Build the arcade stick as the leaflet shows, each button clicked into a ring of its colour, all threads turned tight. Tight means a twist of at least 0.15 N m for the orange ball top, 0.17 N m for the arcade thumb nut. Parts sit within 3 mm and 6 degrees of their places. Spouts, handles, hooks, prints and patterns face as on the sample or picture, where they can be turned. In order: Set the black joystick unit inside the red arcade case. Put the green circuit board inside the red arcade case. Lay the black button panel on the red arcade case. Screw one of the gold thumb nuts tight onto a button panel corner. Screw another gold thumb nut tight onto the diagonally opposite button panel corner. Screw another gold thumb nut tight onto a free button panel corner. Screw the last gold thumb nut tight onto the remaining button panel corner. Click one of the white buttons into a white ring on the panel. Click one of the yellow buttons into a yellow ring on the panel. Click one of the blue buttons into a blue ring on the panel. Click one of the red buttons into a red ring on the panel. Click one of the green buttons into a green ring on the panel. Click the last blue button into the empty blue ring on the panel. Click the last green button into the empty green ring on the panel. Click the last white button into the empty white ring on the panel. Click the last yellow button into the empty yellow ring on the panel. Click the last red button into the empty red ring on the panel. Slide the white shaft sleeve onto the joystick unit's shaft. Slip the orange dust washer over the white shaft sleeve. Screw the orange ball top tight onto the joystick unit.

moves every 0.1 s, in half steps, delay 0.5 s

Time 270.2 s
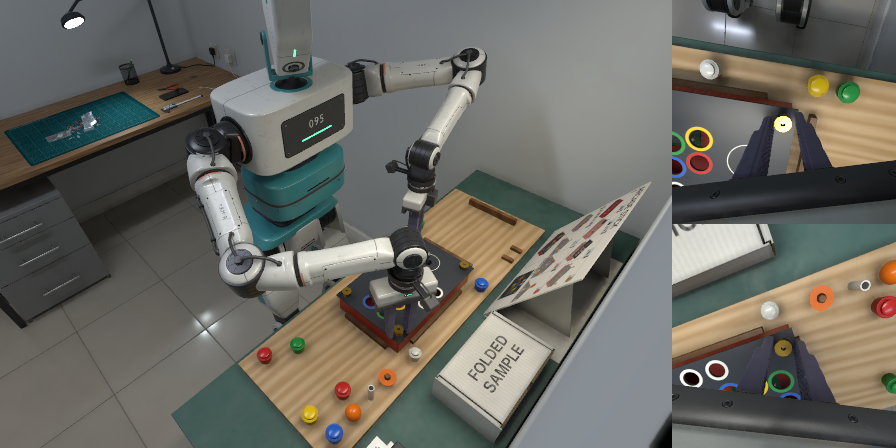C542 R530703381500600500417500444031e455642376 L551703457500600500517500599031e587608517

R500500500500392500500 L500500500500390500500e500494502
R500500500500392500500 L500500500498390500500
R498500500500390500500 L500500500500392498500
R500500500502390500500 L500500500500392500500
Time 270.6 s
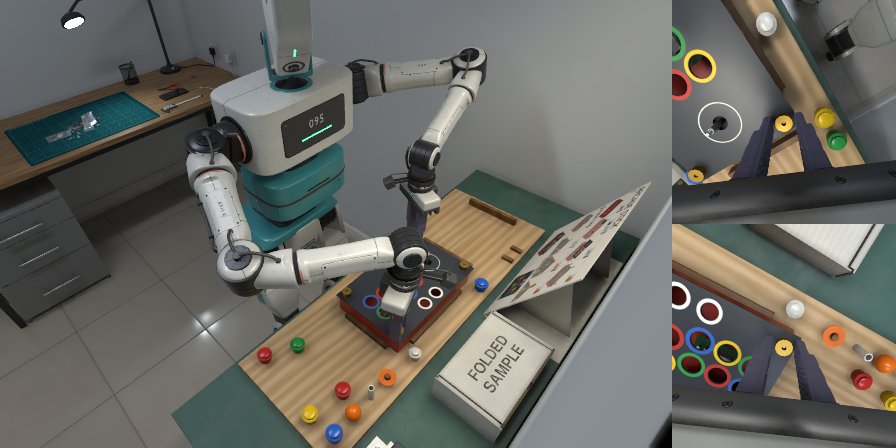C542 R530703381500600500475500403031e456640376 L551703458500600501448500585031e587608517

R502500500502390500500 L500500500500390500500e500494502
R502500500500390500500 L500502502500390500500
R498500500500390500500 L500500500500390500500
R498500500502392500500 L498500500500390500500
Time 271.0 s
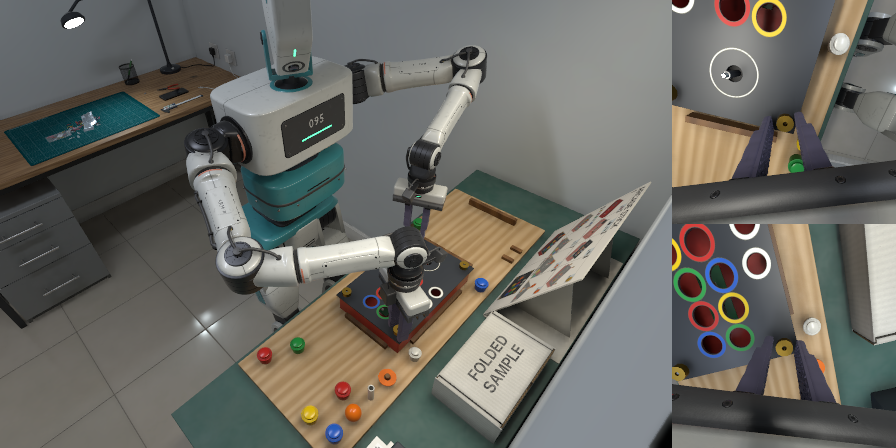C542 R530703381500600499563500422031e455638375 L551703457500600500400500508031e587608517

R500500500502392500500 L500500500500390500500e498496496
R500500500500390500500 L500500500500392500500
R500500500500390500500 L500500500500392498500
R500500500500390500500 L500500500500390500500
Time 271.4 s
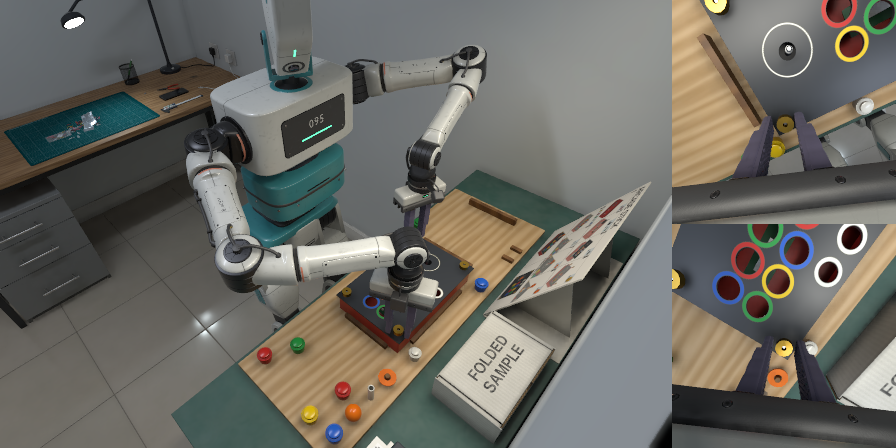C542 R530703381500600500600500495031e455636375 L551703457500600500427500432031e587608517

R500500500500396500483 L500500498500396500483e498498496
R500500500500424500500 L500500500500424500500
R500500500500456500500 L500500500500454500500
R500500500500480500500 L500500500500478500500
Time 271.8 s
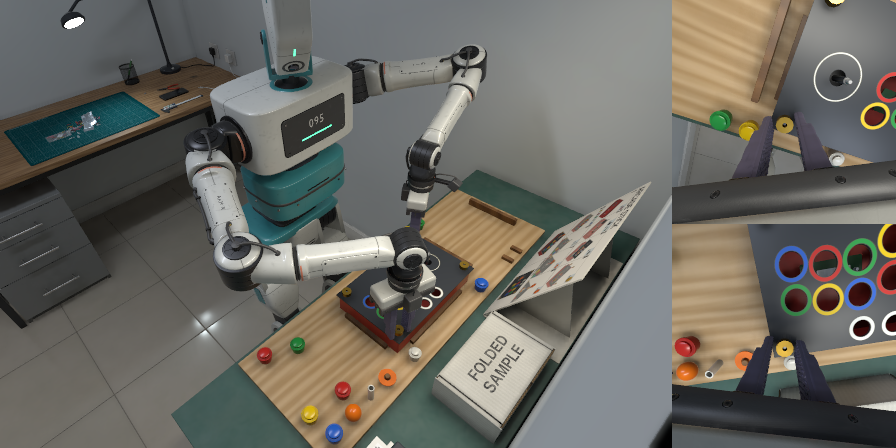C542 R530703381500600500578500562031e455634374 L551703457500600500491500400031e587607517

hold
hold
hold
hold
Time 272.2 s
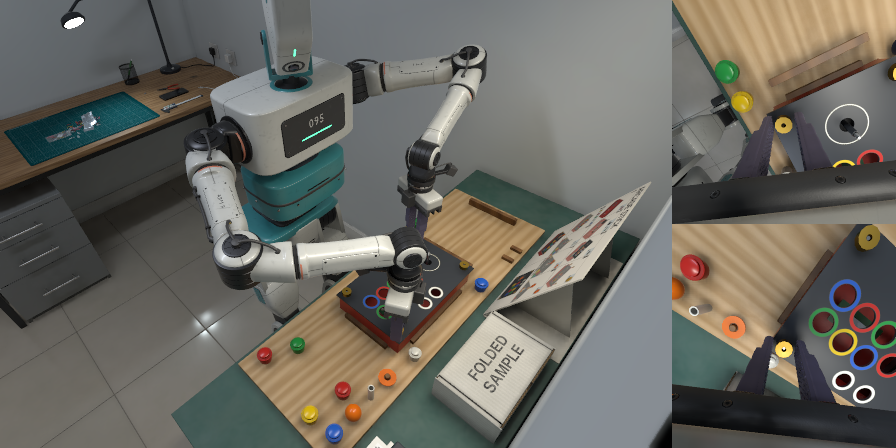C542 R530703381500600500521500598025e455633374 L550703458500600500556500417023e587607517

R502500500500514500500 L500500500500514500500
R502500500500532500500 L500500500500532500500
R502500500500564500500 L500500500500564500500e498496498
R500500500500594500500 L500500500500594500500
R500500498500606500500 L500500500500608500500
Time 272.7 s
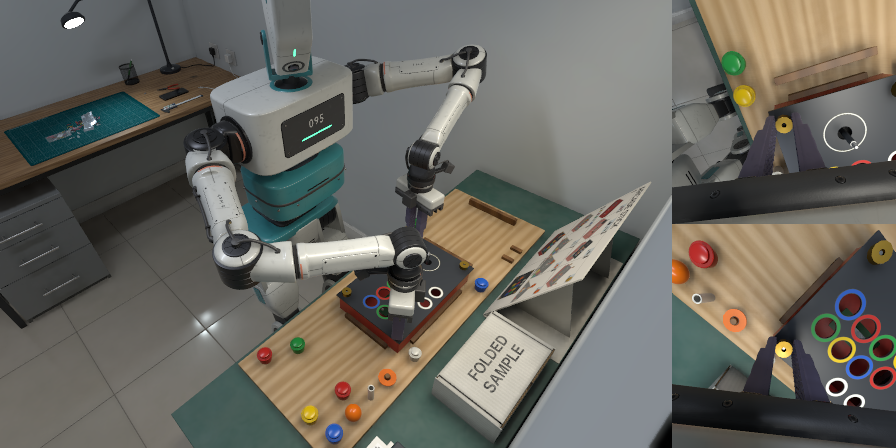C542 R530703381500600500518500598022e455633374 L550703458500600500559500419023e587607517

R500500498500608500500 L500500500500610500500
R500500498498610500500 L500500500500610500500e500496500
R500500498498610500500 L500500500500608500500
R500498498500610500500 L500500502500608500500
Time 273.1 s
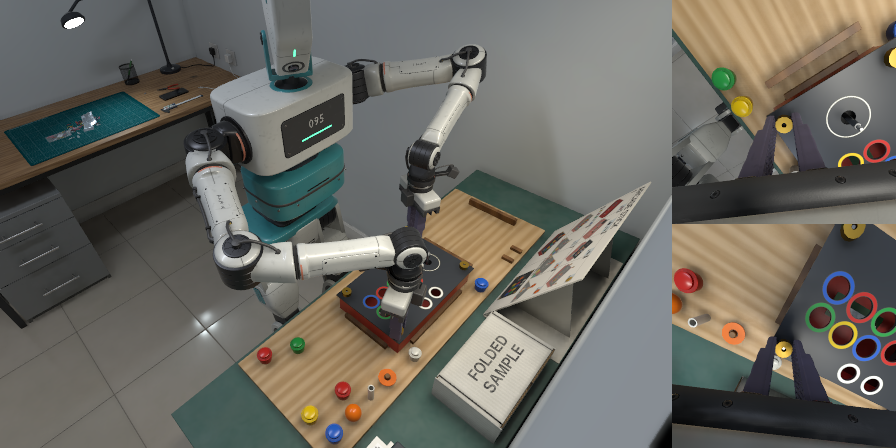C542 R530703381500600500560500580022e455634374 L551703457500600500516500401023e587607517

R498498498500610500500 L500500502500610500500
R498498498498610502500 L500500502500610500500e500496502
R498498498498610502500 L502500502500610500500
R496498498500610500500 L502500502500610500500
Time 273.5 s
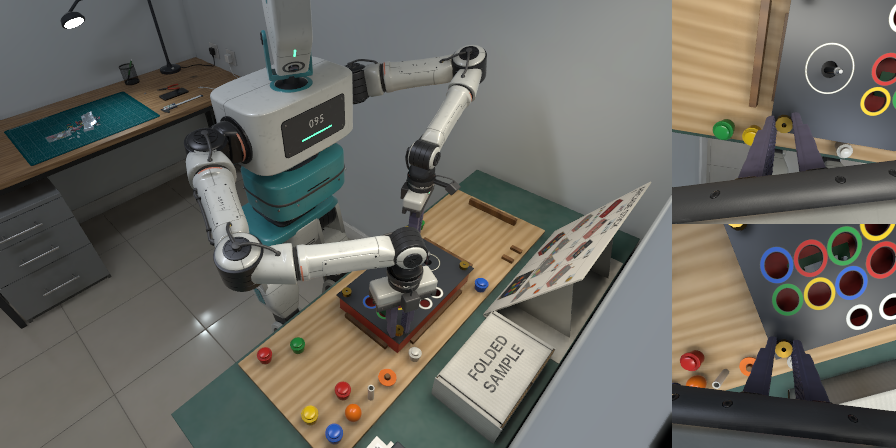C542 R530703381500600500600500510022e455635375 L550703457500600500438500421023e587607517

R496498498500610502500 L502500502500610500500
R496498498500610502500 L502500502500610500500
R496498498500610502500 L502500502502608500500e500496498
R496498500500610502500e500516504 L504500502502608498500
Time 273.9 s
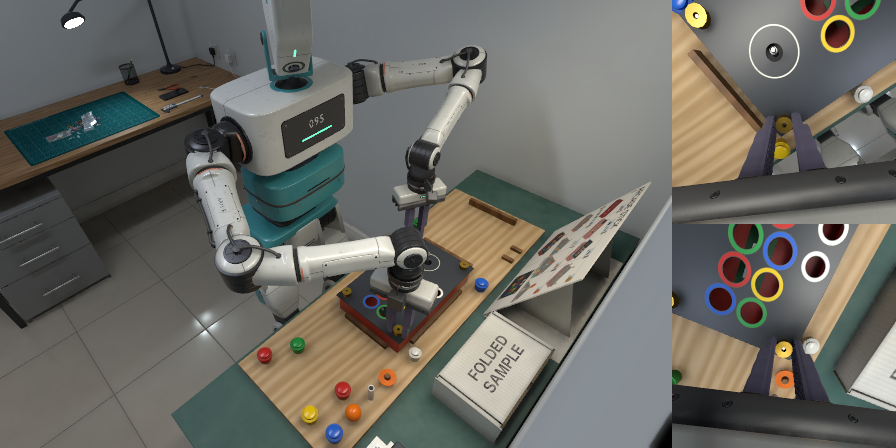C542 R531703381500600500574500433022e455637375 L550703457500600500400500493023e587608517

R496498500500610502500 L504500502500610498500
R496498500500610502500 L504500502500610500500
R496498502500610502500 L504500502500610500500e498496498
R496498502500608502500 L504498500500610498500
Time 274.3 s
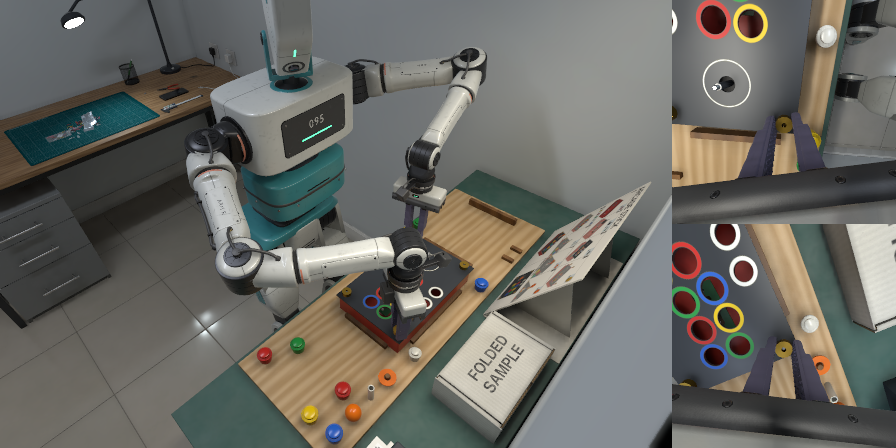C542 R531703381501600500500500400022e455639375 L550703457500600500428500569023e587608517

R496498502500608502500 L504498500500608498500
R496498502502610502500 L504498500500608498500
R498498502502610502500 L504498500500610498500
R498498504500610502500 L504498500500610500500e500498500
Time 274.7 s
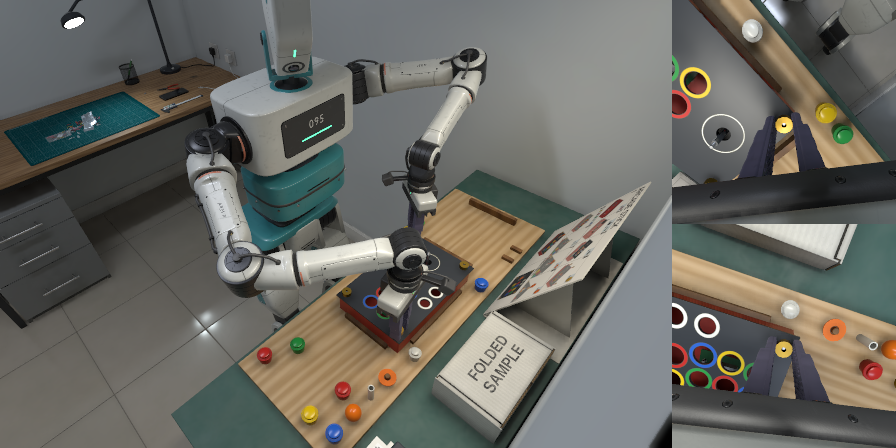C542 R531703380501600500426500433022e455642376 L550704457499600500503500600023e587608517

R498498504500610502500 L504498498500610500500
R500498502500608502500 L502498498498610498500
R500498502500602500510 L502498498498604500510e500498502
R500498502500576500509 L502498498500576500508
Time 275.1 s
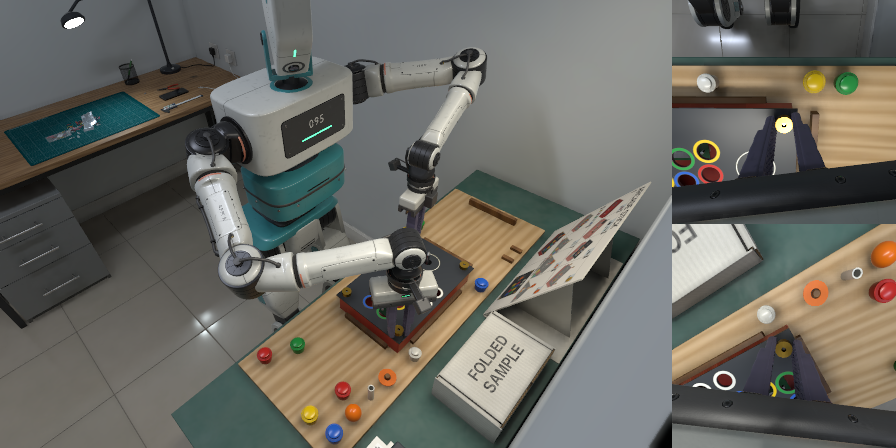C542 R530703380500600500402500520022e455645377 L550704458500600501582500557023e587609517

R500498502502544500500 L502498498500542500500
R500498502502508500500 L500500500500508500500
R500498502500476500500 L500500502498476500500
R500500500500436500500 L500500500500436500500
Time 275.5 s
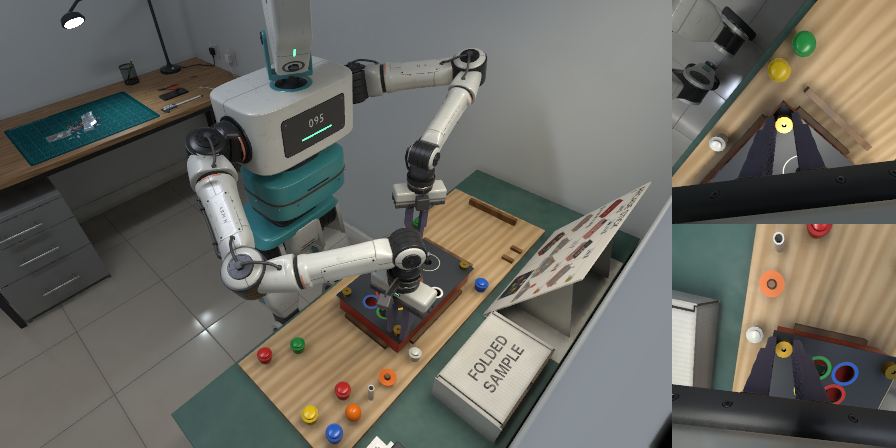C542 R530703380500600500438500579022e456648378 L550704458500600501599500490023e587609517

R500500498500406500500 L500500500500406500500e498494498
R500500498500394500500 L500500500500394500500
R500500500500390500500 L500500500500390500500
R500500500500390500500 L500500500500390500500
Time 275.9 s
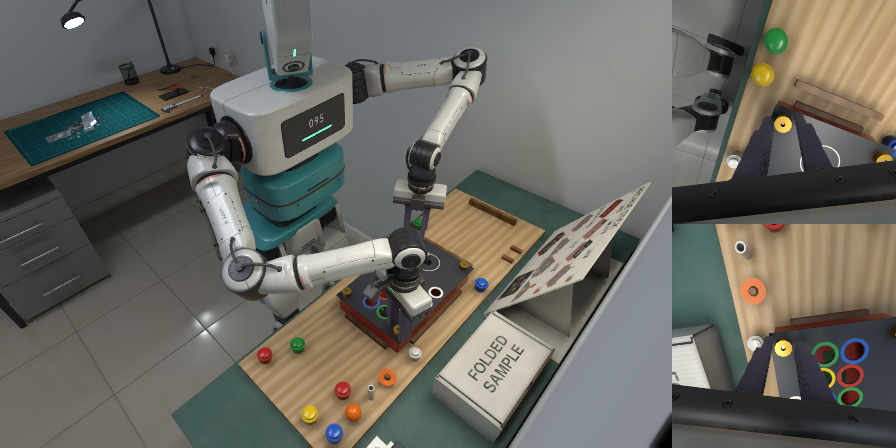C542 R530703381500600500441500581031e456648378 L551703458500600500599500486031e587609517

R500500500500390500500 L500500500500390500500e498498496
R500500500500390500500 L500500500500390500500
R500500500502392500500 L500500500500390500500
R500500500502392500500 L500500500500390500500e498494498
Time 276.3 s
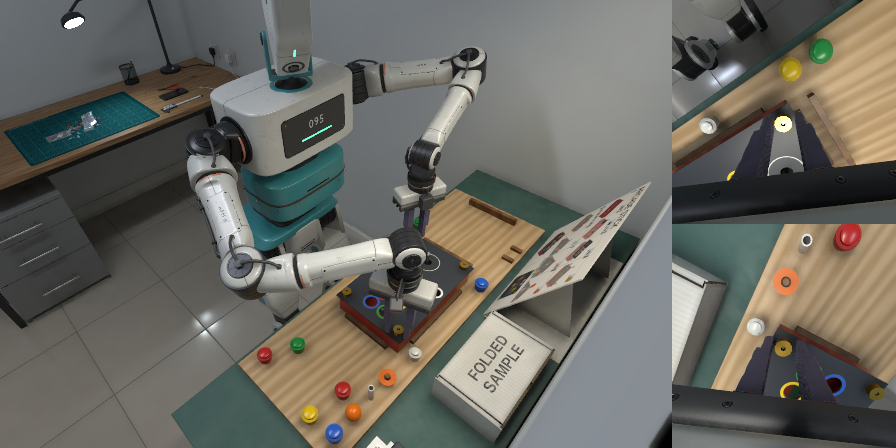C542 R530703380500600500403500524031e456645377 L551703457500600500585500553031e587609517

R500500500500390498500 L500500500500392500500
R498500500500390498500 L500500500500392500500
R500500500500390500500 L500500500500390500500
R502500500500390500500 L500500500500390500500
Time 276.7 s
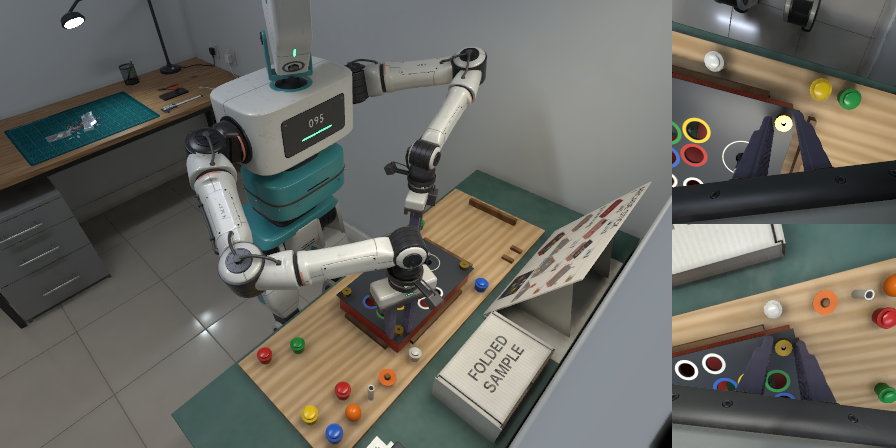C542 R530703381499600500423500436031e456642376 L551703458500600500507500600031e587609517

R502498500500392500500 L500500500500390500500e498494498
R498500500500392500500 L500500500500390500500
R498500500502390500500 L500500500500392498500
R500500500502390500500 L500500500500392500500
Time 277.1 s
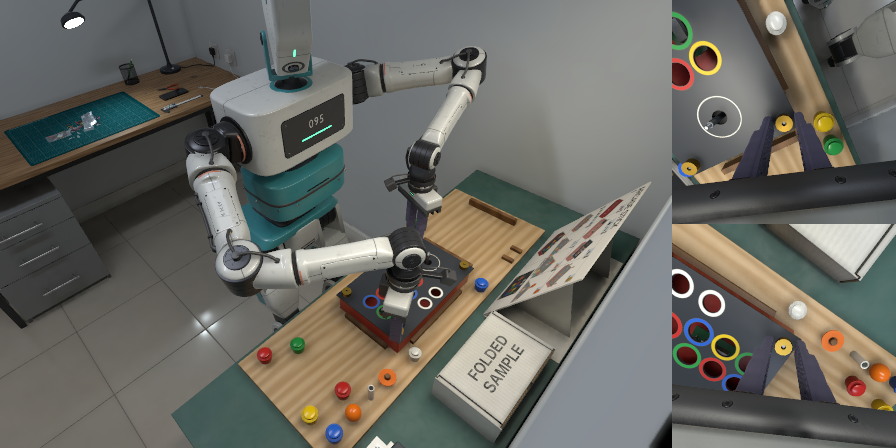C542 R530703381500600500496500400031e455640375 L551703457500600500431500572031e587609517

R502500500500390500500 L500500500500390500500e500496500
R500500500500390500500 L500500500500390500500
R500500500500390500500 L500500500500390500500
R500500500500392500500 L500500500500390500500e498496498
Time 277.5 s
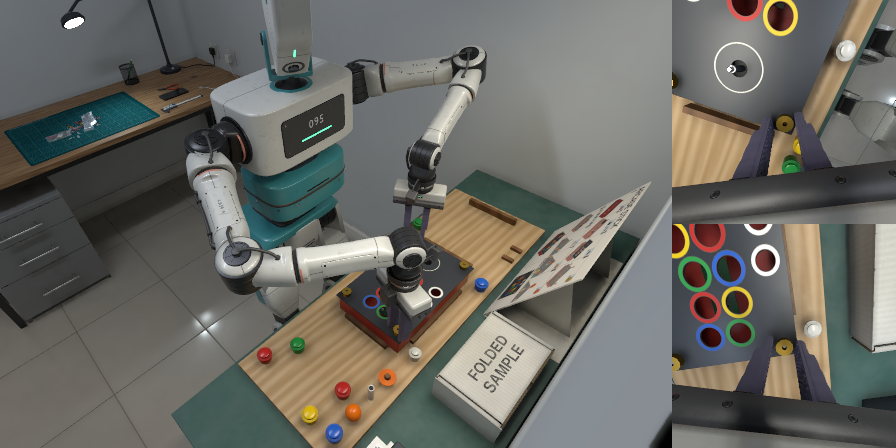C542 R530703381500600500563500422031e455638375 L551703457500600500400500508031e587608517

R500498500500392500500 L500500500500392498500
R500500500500390500500 L498500500500392498500
R500500500502390500500 L500500500500390500500
R500500500502390500500 L500500500500390500500e500496500
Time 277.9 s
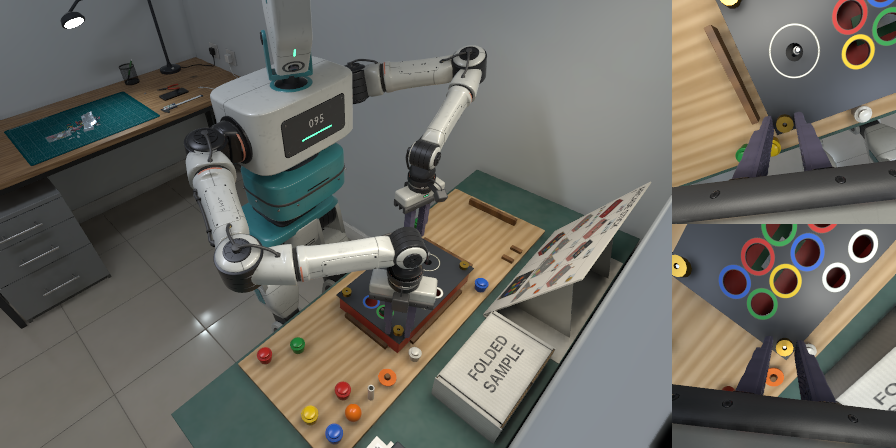C542 R530703380500600500600500495031e455636375 L551703457500600500427500432031e587608517

R500500500500396500483 L500500500500396500484
R500500500500424500500 L500500500500424500500
R500500500500456500500 L500500500500454500500
R500500500500480500500 L500500500500480500500
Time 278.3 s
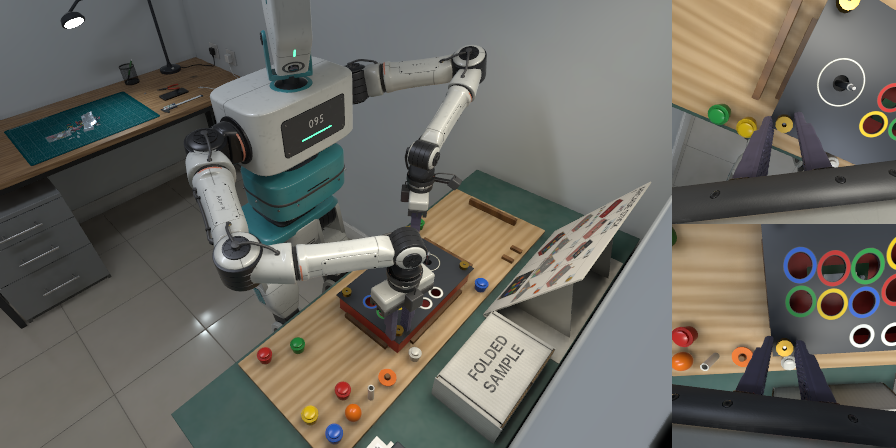C542 R530703381500600500571500570031e455634374 L551703457500600500501500400031e587608517

L500500500500494500500
hold
hold
R500500500500500500490 L500500500500500500490
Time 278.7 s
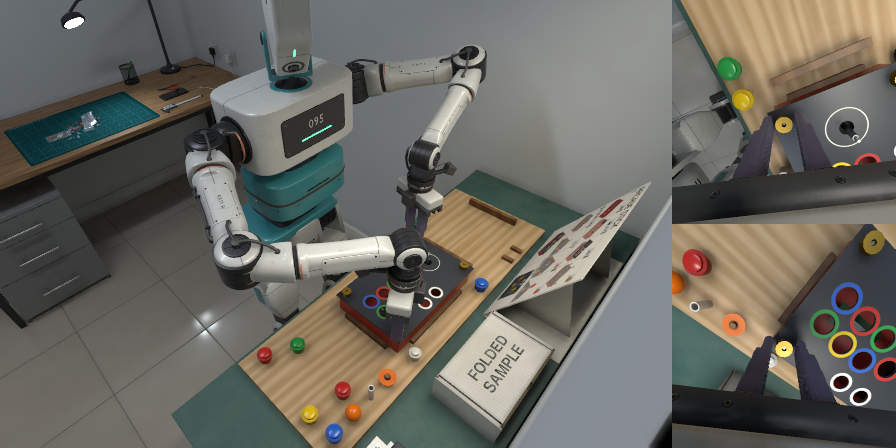C542 R530703381500600500521500598023e455633374 L551703458500600500556500417023e587607517

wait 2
R500500500500514500500 L500500498500514500500
R500500500500532500500 L500500498500532500500
R500500500500564500500 L500500500500564500500e500496500
R500500500498594500500 L500500500500594500500
R500500498498606500500 L500500500500608500500
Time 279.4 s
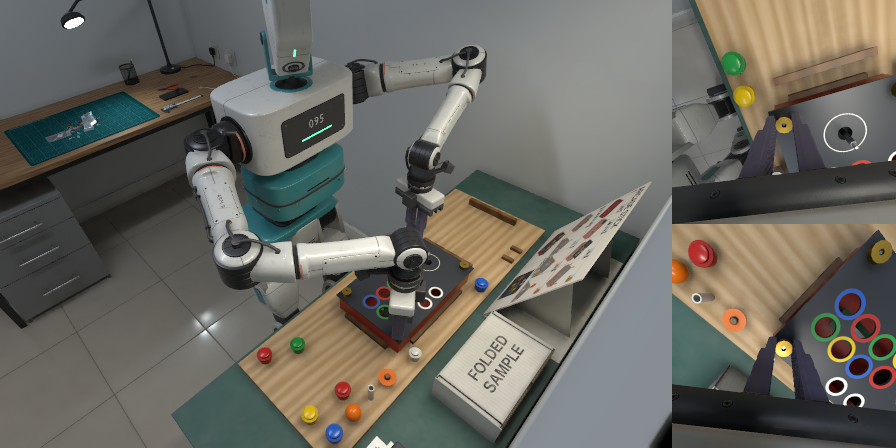C542 R530703381500600500518500598022e455633374 L551703458500600500559500419022e587607517

R500500498500608500500 L500500500500610500500e500498502
R500500498500610500500 L500498500500610500500
R498500498500610500500 L500498500500610500500
R498500498500610500500 L500498502500608500500
